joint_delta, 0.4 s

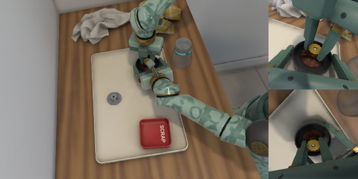R joints 79 16 -89 64 104 -94 2, 566 -104 52, 0 -1 -100, -97 25 -1, 28. L joints 39 2 -42 61 -110 42 -78, 564 -99 34, 35 -86 -38, -93 -37 0, 94. Torso joints 321. Base. Camera 507 468 766, 12 -52 -84, -99 -7 -9

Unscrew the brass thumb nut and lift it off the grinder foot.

R475500546503477468003472 L499500501501502499499490 B500500500
